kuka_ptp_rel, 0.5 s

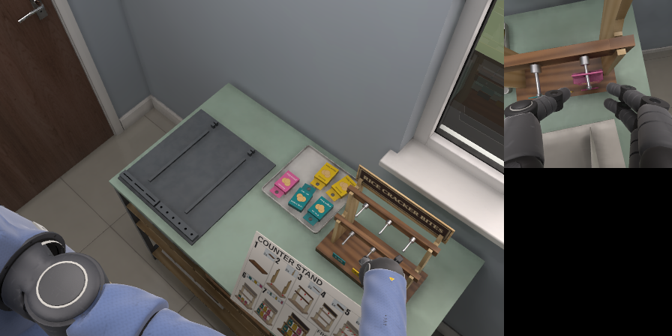R joints 85 85 -119 103 -37 -19 -144, 623 -703 155, 37 -9 -93, -40 -91 -7, 60, tips 0 -42 177, 15 41 178, -15 40 178. Torso joints 905. Base. Camera 18 -694 1620, 44 31 -85, 52 -85 -4

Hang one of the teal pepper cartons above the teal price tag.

PTP_REL {A1 1.85, A2 3.42, A3 2.83, A4 4.00, A5 -4.60, A6 -0.44, A7 3.17}
GRIP(52.7)
SET_thumb({thumb_x 0.0, thumb_y 3.9, thumb_z 0.0})
SET_index({index_x 0.0, index_y -2.8, index_z 0.1})
SET_middle({middle_x 0.0, middle_y -2.5, middle_z 0.0})
